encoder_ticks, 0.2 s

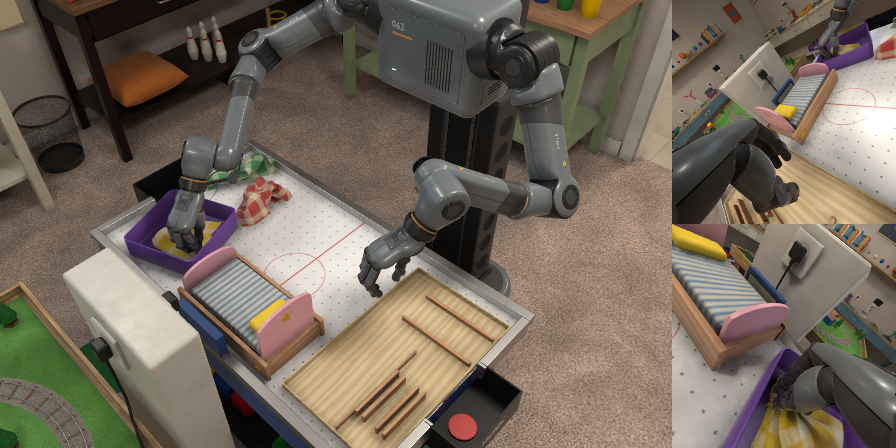R joints 40 53 -56 87 48 -42 29, 663 -228 38, 0 1 -100, 95 32 0, 0, tips 16 39 125, 24 54 126, 6 54 125, -13 47 121. L joints 5 30 -6 126 38 -84 -2, 515 232 148, 1 0 -100, -87 49 0, 30, tips 17 -24 123, 26 -70 124, 6 -70 124, -15 -70 121. Torso joints 630. Base. Camera 1134 754 1070, -50 -53 -69, -70 72 -4
2498,2648,1412,3039,2593,1568,2375,0,16,39,125,24,54,126,6,54,125,-13,47,121,2102,2393,1977,3479,2475,1089,2027,30,17,-24,123,26,-70,124,6,-70,124,-15,-70,121,630,0,0,2048

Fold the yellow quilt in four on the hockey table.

2505,2668,1423,3070,2606,1545,2378,0,20,70,113,23,36,119,6,45,121,-13,47,121,2102,2393,1977,3479,2475,1089,2027,30,17,-23,123,25,-70,124,6,-70,124,-14,-70,121,630,0,0,2048
